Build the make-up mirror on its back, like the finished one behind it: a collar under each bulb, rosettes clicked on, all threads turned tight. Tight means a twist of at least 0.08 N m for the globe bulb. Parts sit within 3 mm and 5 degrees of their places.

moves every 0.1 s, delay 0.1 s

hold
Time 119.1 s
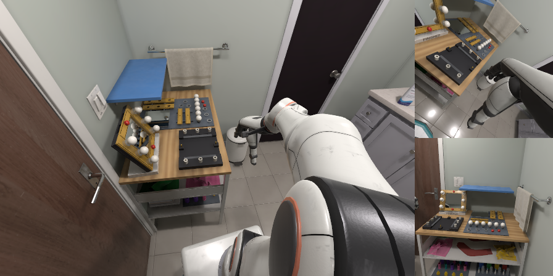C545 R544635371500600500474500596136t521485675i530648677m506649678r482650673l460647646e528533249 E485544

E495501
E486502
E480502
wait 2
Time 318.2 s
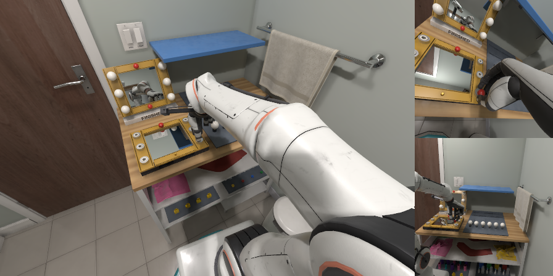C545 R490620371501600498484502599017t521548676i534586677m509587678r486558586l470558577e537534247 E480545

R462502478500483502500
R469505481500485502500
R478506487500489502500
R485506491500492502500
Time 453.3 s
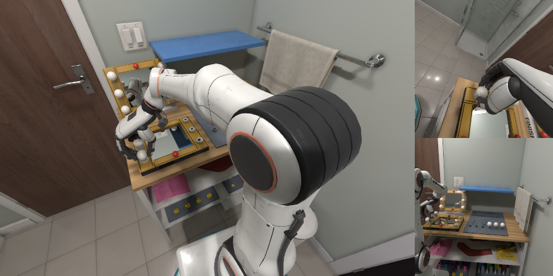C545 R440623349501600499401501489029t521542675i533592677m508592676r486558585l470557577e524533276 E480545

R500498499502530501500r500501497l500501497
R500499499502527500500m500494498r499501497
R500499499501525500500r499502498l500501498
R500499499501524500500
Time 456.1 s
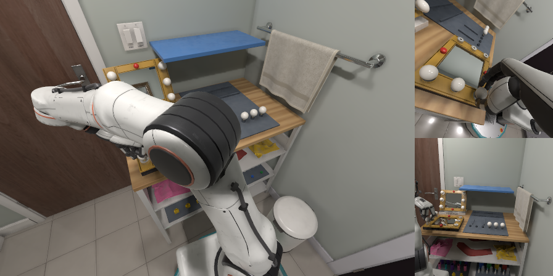C545 R441623349500600500595500531040t522535676i533597678m509597677r486561580l469559573e499539284 E480545

Rt500496500i500504500r500498506l501498505
Ri500502500m500502501r500496506l501498508
R501499500500492500500r500497505l501499506
R501499500500479500500m500501500
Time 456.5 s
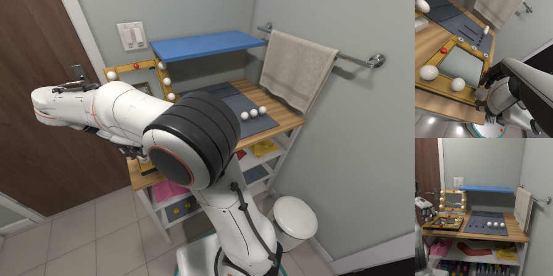C545 R441623349500600500595500533048t522531676i533601678m509601678r486557588l469556581e499539284 E480545

R501499499500464501500r500500503
R501498499500453501500r500501502
R501498498500448501500r500501502
R501498498500447501500r500501502
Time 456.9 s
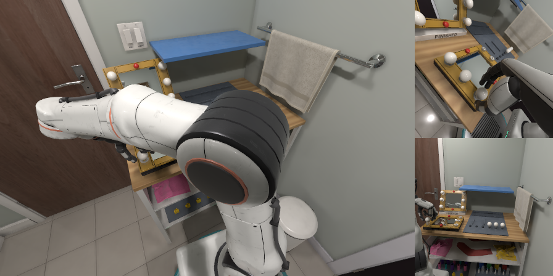C545 R440623349500600499561500580049t522531676i533601678m509601678r486556592l470556584e511534276 E480545

R501498499500450501500
R501499499501452501500
R502499499501456502500
R502498499500466502500
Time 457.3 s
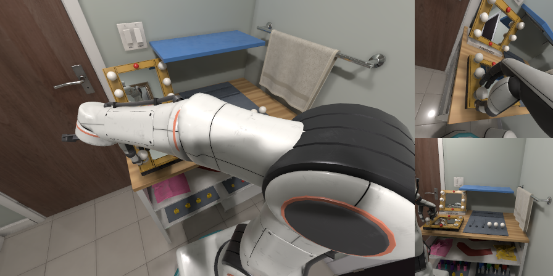C545 R440624349502600499489501599049t522531676i533601678m509601678r486557594l470556584e531532266 E480545

R502498500500473502500
R501499500500476502500
R501499500500477502500
R501498501500477501500
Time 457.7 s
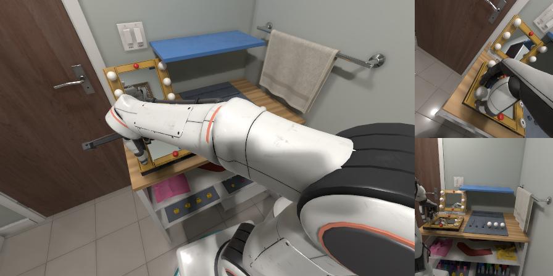C545 R440624349501600499445501584049t522531676i533601678m509601678r486557594l470556584e538532259 E480545

R502498501500479501500
R502499500500480501500
R501499500500480501500
R500499501500479501500
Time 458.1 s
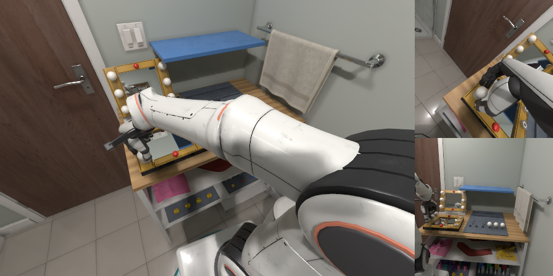C545 R440623349501600500422501562049t522531676i533601678m509601678r486557594l470556584e537532259 E480545

R501499501499478501500
R501499500499478501500
R501499500499477501500
R501499500499476501500
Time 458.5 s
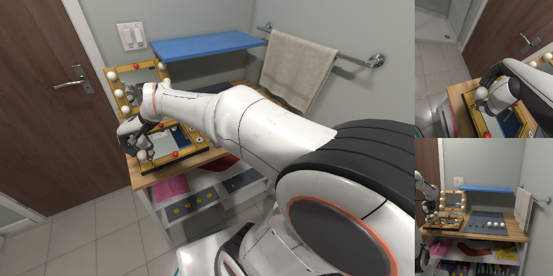C545 R440623349501600501407501537049t522531676i533601678m509601678r486557594l470556584e534532261 E480545

R501500500499474501500
R501500500499470501500
R501499501498466500500
R500499501498462500500t500503500i500497500m500497500
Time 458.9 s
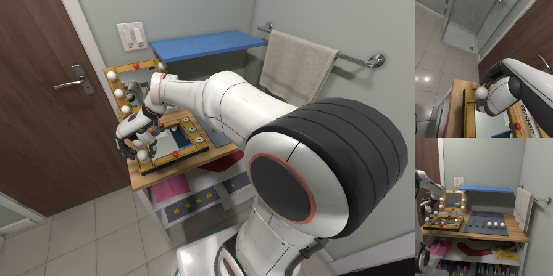C545 R440623349500600501400500494049t522531676i533601678m509601678r486557594l470556584e528532269 E480545

R501500500499458500500i500498500m500499500r500500499
R501500500499456500500t499500500r499500500
R501500500498459499500t500504500i500494500m500495500
R501500500498466499500t500510500i500489500m500489500r500500501
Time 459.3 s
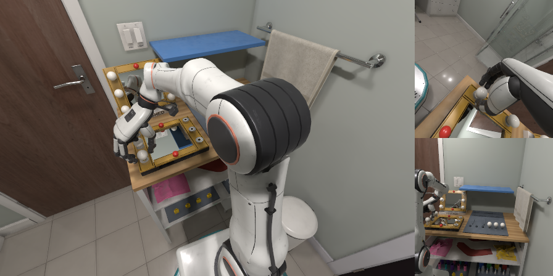C545 R440623349499600502424500435045t521533676i533599678m509600678r486557593l470556584e518535286 E480545

R501500500498481499500i500490500m500489500
R501500500498496499500t500504500m500495500
R501500499499511499500m500499499
R501500499500525499500t501511497i499493498m500496498r500501497l500500498
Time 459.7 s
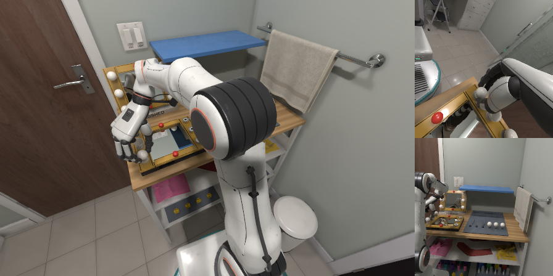C545 R440623349500600500436500423032t521538677i534591679m509591678r486557594l470556584e513538293 E480545

R501500499500537499500t502520495i498490497m500492497r500500496l501500496
R501500500500544500500t502522493i498489496m500491496r500500496l501501496
R502499499501543501500t503523493i498487496m499490496r500500496l501501496
R502499499502540501500t503523494m499490497r500500496l501501497
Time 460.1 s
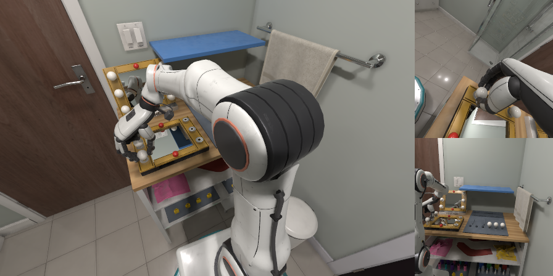C545 R440623349501600499406501466029t521540676i534590678m509590677r486557590l470556580e520534283 E480545

R501499499502538501500r500501496l501501497
R501499499501534501500r500501496l500501497
R501499500501528500500
R501499500502525500500r499501496l500501497
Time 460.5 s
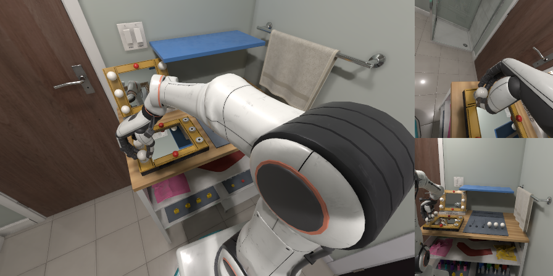C545 R440623349500600498403501524029t521540676i534590678m508590678r486558584l470558576e530532266 E480545

R502500499502524500500
R501500499501524500500r499501497l500501497
R501500500501522500500
R501500500501520499500r500502498l500501499
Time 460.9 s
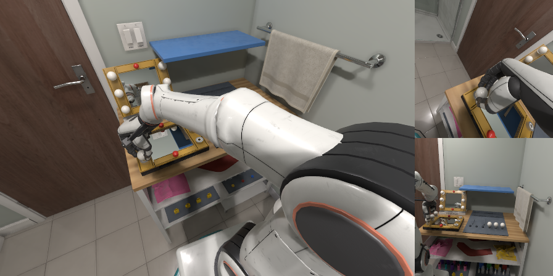C545 R440623349500600499415500553029t521540676i534590678m508590678r486558581l469559573e535532260 E480545

R501500499501521499500
R501500500500521500500
R501500500500520500500
R501500499500521499500
